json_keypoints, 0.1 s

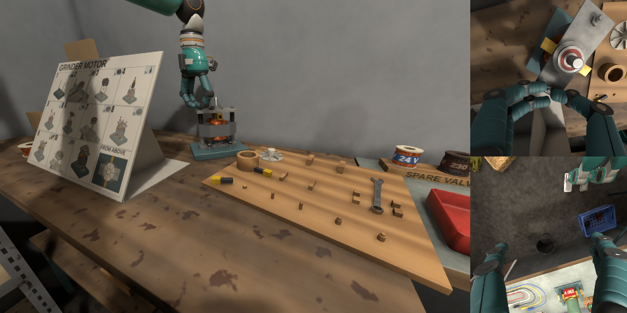R 304 -358 195, 0 0 -100, 0 100 0, 126, tips 0 -75 146, 12 74 147, -12 74 147. L 454 488 141, 1 0 -100, 7 -100 0, 1, tips 0 11 131, 12 -10 132, -12 -4 130. Base. Head 44 23. Camera 174 65 199, 66 65 -38, 70 -71 0
{"right": {"points": [303.7, -357.8, 314.9, 304.1, -430.7, 194.8, 303.9, -284.6, 195.0], "thumb": [0.0, -74.9, 145.6], "index": [11.5, 73.6, 146.7], "middle": [-11.5, 73.6, 146.7]}, "left": {"points": [453.0, 488.4, 261.3, 454.5, 477.8, 141.3, 453.0, 499.0, 141.3], "thumb": [0.0, 10.9, 131.0], "index": [11.5, -10.4, 132.4], "middle": [-11.5, -4.4, 130.3]}, "base": [0.0, 0.0, 0.000], "head": [0.775, 0.395]}

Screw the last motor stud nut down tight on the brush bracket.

{"right": {"points": [303.6, -357.4, 315.1, 304.1, -430.4, 195.1, 303.9, -284.3, 195.2]}, "left": {"points": [452.9, 491.9, 260.2, 449.1, 482.5, 140.3, 457.7, 500.6, 140.2], "thumb": [0.0, 7.0, 127.4], "index": [11.5, -5.9, 128.8], "middle": [-11.5, -5.5, 129.9]}, "base": [0.0, 0.1, 0.000]}
